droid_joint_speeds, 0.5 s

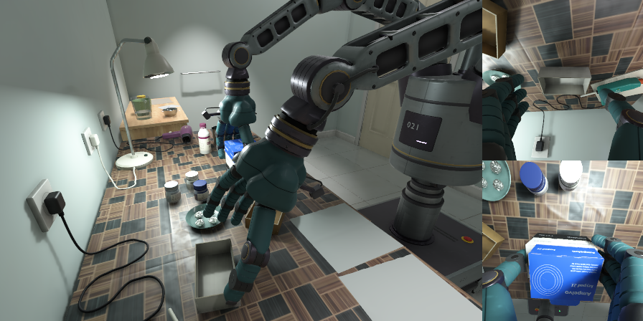R joints -15 75 -28 49 8 58 88, 917 -108 88, 3 0 -100, 7 -100 0, 145, tips 0 -91 231, 37 78 235, 0 82 234, -37 79 234. L joints 21 76 33 42 -53 42 -93, 1073 294 94, 46 -11 -88, 19 98 -2, 175, tips 0 103 232, 37 -100 235, 0 -100 235, -37 -100 235. Torso joints 111. Camera 1160 661 453, -28 -86 -42, -94 33 -4

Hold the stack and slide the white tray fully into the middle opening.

[0.00, 0.00, 0.00, -0.01, 0.00, 0.01, 0.00, 0.36, 0.000, 0.000, 0.000, 0.000, 0.000, 0.000, 0.000, 0.000, 0.000, 0.000, 0.000, 0.000, 0.01, 0.03, 0.00, -0.02, 0.00, -0.02, -0.02, 0.19, 0.000, -0.017, 0.000, 0.000, 0.017, 0.000, 0.000, 0.016, 0.000, 0.000, 0.017, 0.000, 0.000]
